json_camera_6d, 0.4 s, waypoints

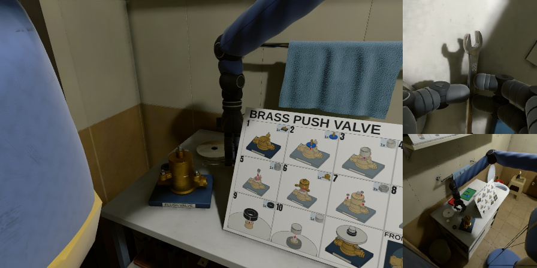R 101 93 859, 4 96 28, -4 28 -96, 3, tips 0 -12 155, 15 14 162, -15 14 162. Camera 1276, -4 -91 -42
{"arm": {"position": [0.101, 0.093, 0.859], "rotation": [0.999, -0.024, -0.046, -0.037, 0.278, -0.960], "gripper": 0.003, "thumb": [0.000, -0.012, 0.155], "index": [0.015, 0.014, 0.162], "middle": [-0.015, 0.014, 0.162]}}

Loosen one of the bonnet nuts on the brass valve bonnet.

{"arm": {"position": [0.102, 0.108, 0.865], "rotation": [0.999, -0.024, -0.046, -0.037, 0.284, -0.958], "gripper": 0.000, "thumb": [0.000, -0.010, 0.154], "index": [0.015, 0.011, 0.160], "middle": [-0.015, 0.011, 0.160]}}
